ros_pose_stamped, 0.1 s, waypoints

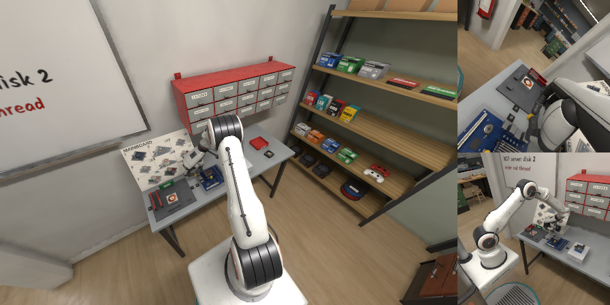R 658 -21 83, 10 3 -99, -2 100 2, 0, tips 24 52 155, 26 80 157, 9 64 89, -15 61 79, -31 59 72. Base. Camera 13 113 881, 61 -37 -70, -52 -85 0
pose: {position: {x: 0.6579, y: -0.0206, z: 0.0834}, orientation: {x: -0.009, y: 0.999, z: 0.012, w: 0.050}}
gripper: {position: 0.0000}
thumb: {thumb_x: 0.0244, thumb_y: 0.0521, thumb_z: 0.1547}
index: {index_x: 0.0263, index_y: 0.0795, index_z: 0.1566}
middle: {middle_x: 0.0093, middle_y: 0.0637, middle_z: 0.0890}
ring: {ring_x: -0.0146, ring_y: 0.0612, ring_z: 0.0791}
little: {little_x: -0.0315, little_y: 0.0593, little_z: 0.0722}
base: {forward: 0.0000, left: 0.0000, turn_left: 0.000}

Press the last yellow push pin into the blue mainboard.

pose: {position: {x: 0.6964, y: -0.1008, z: 0.0762}, orientation: {x: -0.008, y: 0.999, z: 0.008, w: 0.052}}
thumb: {thumb_x: 0.0253, thumb_y: 0.0580, thumb_z: 0.1517}
index: {index_x: 0.0273, index_y: 0.0736, index_z: 0.1536}
middle: {middle_x: 0.0093, middle_y: 0.0640, middle_z: 0.0897}
ring: {ring_x: -0.0149, ring_y: 0.0617, ring_z: 0.0787}
little: {little_x: -0.0309, little_y: 0.0592, little_z: 0.0723}
base: {forward: 0.0001, left: -0.0007, turn_left: 0.000}
